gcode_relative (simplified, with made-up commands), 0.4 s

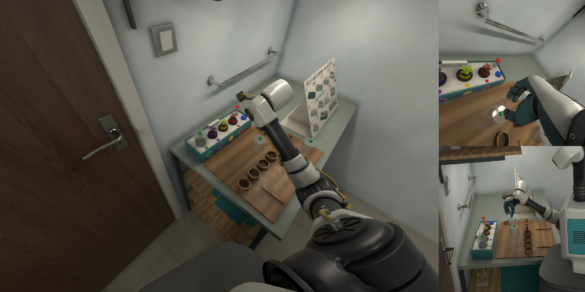R 490 -450 177, 4 -3 -100, 81 -59 5, 23, tips 15 28 124, 24 66 125, 6 66 125, -10 40 66, -21 39 60. Base. Head -28 45. Camera 88 -43 623, 59 -33 -74, -47 -88 2

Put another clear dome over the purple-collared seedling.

G91 G1 X-7.4 Y-17.1 Z-43.6 A0.1 B-0.1 C-2.7 S22.6
